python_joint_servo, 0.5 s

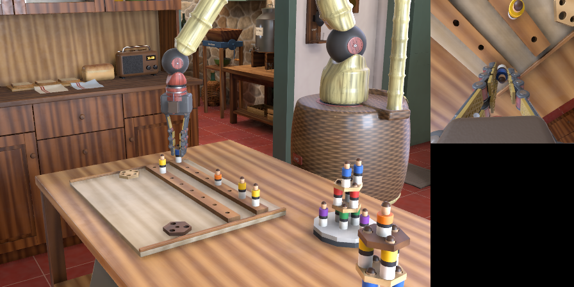R joints 5 22 37 86 0 34 -67, 604 -46 69, 1 0 -100, 88 -47 1, 18. Torso joints 268. Base. Camera 981 1478 537, -30 -91 -28, -95 32 -2
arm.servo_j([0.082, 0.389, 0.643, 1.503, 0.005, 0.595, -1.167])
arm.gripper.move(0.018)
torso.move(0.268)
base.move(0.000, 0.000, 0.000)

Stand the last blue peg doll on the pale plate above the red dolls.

arm.servo_j([-0.009, 0.280, 0.635, 1.585, 0.009, 0.635, -1.143])
arm.gripper.move(0.000)
